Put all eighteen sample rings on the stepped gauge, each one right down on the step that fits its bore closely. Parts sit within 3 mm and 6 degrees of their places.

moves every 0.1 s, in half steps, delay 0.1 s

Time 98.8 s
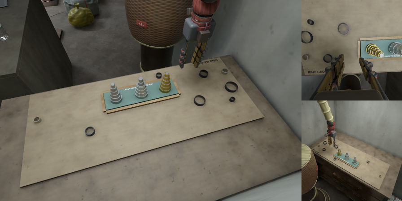C555 R545621382499600500404499471046e532458427

R605526543
R605528543
R605530543
R605532543
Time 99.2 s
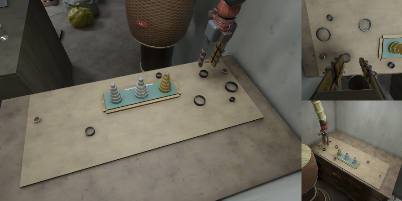C555 R567627390499600500404499471046e546462429

R601538544
R592544539
R579552534
R557550523
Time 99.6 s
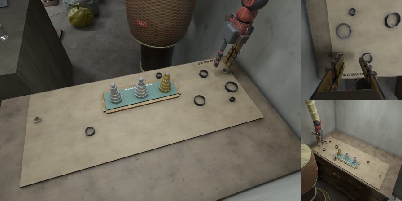C555 R587635398499600500404499471046e561470431

R533542513
R513528506
hold
hold
